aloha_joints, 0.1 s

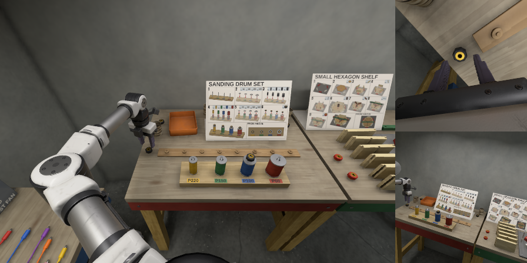R joints -57 90 95 71 88 85 9, 822 234 62, 0 -1 -100, -38 -92 1, 47. Torso joints 673. Base. Head 0 41. Camera 254 0 633, 75 0 -66, 0 -100 0
[-0.998, 1.578, 1.660, 1.232, 1.527, 1.487, 0.160, 0.43, 0.673, 0.000, 0.000, 0.000, -0.001, 0.720]

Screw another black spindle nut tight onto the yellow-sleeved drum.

[-0.995, 1.551, 1.680, 1.223, 1.545, 1.459, 0.138, 0.43, 0.673, 0.000, 0.000, 0.000, -0.002, 0.720]
